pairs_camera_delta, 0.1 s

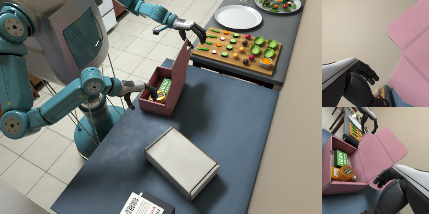R -69 -19 841, 29 62 73, 89 -46 4, 72, tips 16 3 124, 22 91 126, 4 90 125. L 163 -289 996, 57 74 36, -65 14 75, 47, tips 15 -16 125, 21 -77 125, 4 -78 126. Base. Camera 790, -5 -62 -78

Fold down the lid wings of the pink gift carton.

R: position x=-1 y=+18 z=-26 rotation rx=+1.7 ry=+8.9 rz=+1.9 grip=-1 thumb thumb_x=+0 thumb_y=+0 thumb_z=+0 index index_x=+0 index_y=-1 index_z=+0 middle middle_x=+0 middle_y=+0 middle_z=+0 | L: position x=+0 y=+0 z=+0 rotation rx=+0.0 ry=-0.1 rz=+0.0 grip=-1 index index_x=+0 index_y=+0 index_z=+1 middle middle_x=+0 middle_y=+0 middle_z=+0 | base forward=+0 left=+0 turn_left=+0.0
